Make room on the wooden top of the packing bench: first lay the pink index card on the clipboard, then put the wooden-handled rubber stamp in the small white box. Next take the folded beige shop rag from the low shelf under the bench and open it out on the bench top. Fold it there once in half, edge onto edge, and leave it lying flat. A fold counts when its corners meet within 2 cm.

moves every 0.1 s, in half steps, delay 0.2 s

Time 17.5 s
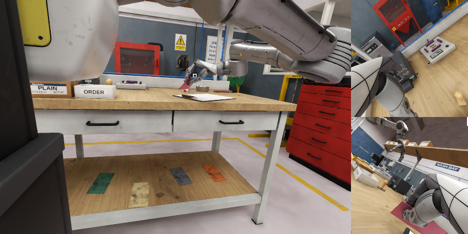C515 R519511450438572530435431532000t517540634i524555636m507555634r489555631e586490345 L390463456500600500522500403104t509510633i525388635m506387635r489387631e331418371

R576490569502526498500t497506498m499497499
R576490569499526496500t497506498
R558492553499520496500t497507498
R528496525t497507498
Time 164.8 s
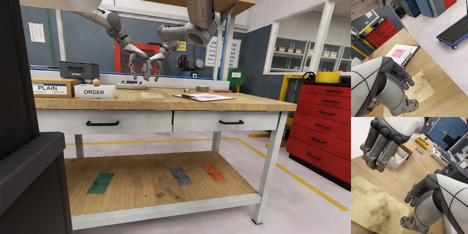C515 R468510483499600500403499475034t514526634i525576635m506576635r488577631e523460412 L459508445502600501403502475034t514474635i525424635m507424635r489423631e364433393

R542448468498510500500t498489500i500511500m500510500r500511500 L465446473498494500500t498511500i500490500m500489500r500490500
R550454465500512500500t498489500i500511500m500510500r500511500 L463452469498492500500t498511500i500489500m500489500r500489500
R555460462500514500500t498489500i500510500m500511500r500510500 L458458466500490500500t498511500i500489500m500489500r500489500
R557462459498514500500t498490499i500510500m500511500r500510500 L455462463500490500500t498510500i500489500m500490500r500489500
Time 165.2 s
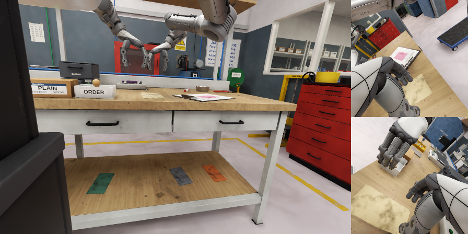C515 R477498477499600500402499480062t512512634i525590636m506590635r488591631e537457407 L453496440502600501404502472061t512488634i525410635m507410635r489410631e355424391

R555462462498514500500t498490499i500510500m500511500r500510500 L455460463500490500500t498510500i500490500m500490500r500490500e452466478
R555462462498514500500t498489500i500510500m500510500r500510500 L454460465498490500500t498510500i500490500m500490500r500490500e456466477
R552464464500512500500t498489499i500509499m500510500r500510500 L456464468498490500500t498510499i500491500m500489500r500491500e458474476
R532478477i500506499m500507500 L473478479i500494500r500493500e474488485
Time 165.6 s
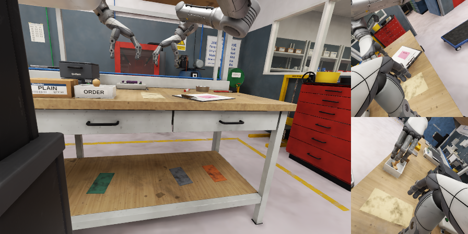C515 R489490469499600500400499491089t510499634i525604636m506604635r488604631e552454399 L444487432502600502406502465089t510502634i525396635m507396636r489396632e344416386

R510492490498502500500 Le495496497
L498500498
hold
hold
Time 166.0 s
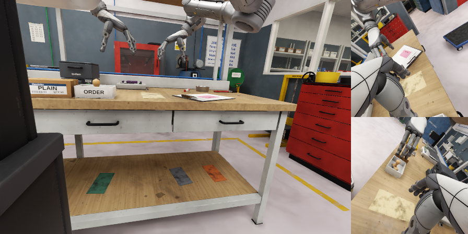C515 R496486465498600500400498495104t509490633i525612635m506612635r488612631e560452393 L439484429502600501408502461104t509510633i525389635m507387636r489387632e337412382

hold
hold
R497496497
R498496498
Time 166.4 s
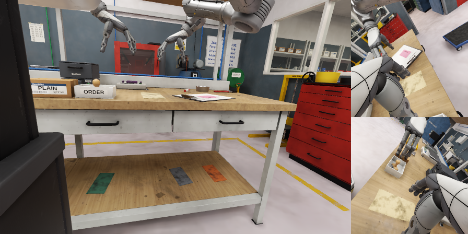C515 R495487465498600500400498495104t509490633i525612635m506613635r488613631e560452393 L439484429501600501408501462104t509510633i525390635m507387636r489387632e337412382

hold
hold
hold
hold
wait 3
